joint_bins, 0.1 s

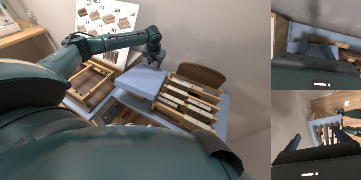R joints 134 26 -130 58 131 -97 -69, 548 -258 350, 0 0 -100, -100 0 0, 110. L joints 73 39 -76 85 63 -77 45, 595 212 63, 35 -1 -94, -1 -100 1, 50. Torso joints 367. Base. Head 31 52. Camera 93 39 468, 53 32 -78, 52 -85 0

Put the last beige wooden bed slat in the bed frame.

128 128 128 128 128 128 128 255 128 129 128 129 128 128 129 115 128 128 128 128 128 128
